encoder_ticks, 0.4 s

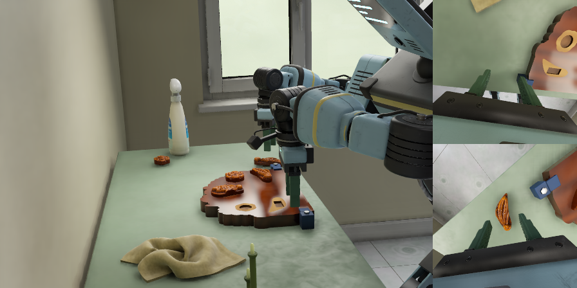R joints -28 66 77 122 88 -106 -130, 288 -549 73, 0 1 -100, 65 76 0, 59. L joints 130 7 -85 88 95 -95 59, 492 -37 109, -1 -1 -100, -37 -93 1, 60. Torso joints 278. Base. Camera 1078 1024 568, -35 -90 -27, -93 37 -5
1730,2800,2926,3439,3047,843,568,59,3524,2126,1080,3046,3129,964,2724,60,278,0,0,2048

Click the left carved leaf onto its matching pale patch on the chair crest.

1724,2797,2923,3440,3042,850,566,59,3525,2126,1080,3045,3130,964,2724,60,278,0,0,2048
